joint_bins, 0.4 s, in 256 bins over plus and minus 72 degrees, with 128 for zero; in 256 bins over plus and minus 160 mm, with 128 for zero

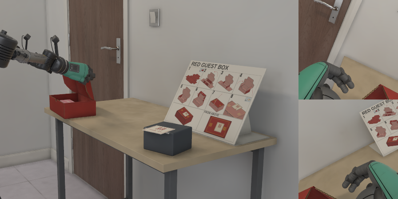R joints 31 76 -48 132 3 -37 142, 500 -164 939, 45 74 -50, 85 -52 1, 29, tips 15 25 124, 24 69 125, 6 69 125, -10 40 66, -22 39 60. L joints -1 52 -7 130 25 -38 99, 505 179 938, 44 -75 -49, -86 -51 0, 29, tips 15 -25 125, 24 -69 125, 6 -69 126, -10 -40 66, -21 -39 60. Torso joints 240. Base. Camera -123 -1704 1146, 52 84 -18, 85 -52 1

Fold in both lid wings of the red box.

129 111 127 120 128 122 117 42 128 130 128 128 125 128 128 125 128 128 128 128 128 128 128 139 116 116 121 118 124 127 31 128 125 128 128 132 128 128 133 128 128 128 128 128 128 128 128 128 128 128
